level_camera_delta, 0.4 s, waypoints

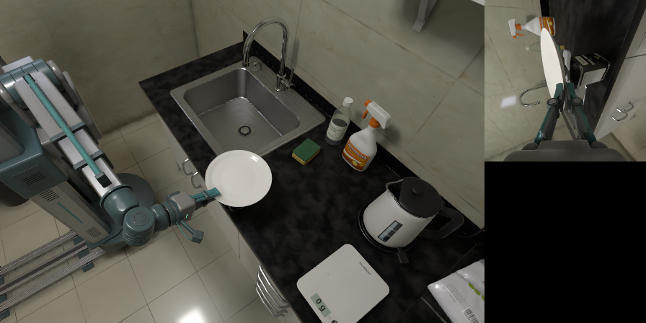R -88 729 388, 70 40 59, -31 91 -26, 4. Camera 890, -1 82 57, 100 1 0

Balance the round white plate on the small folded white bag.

R494503506501500499496
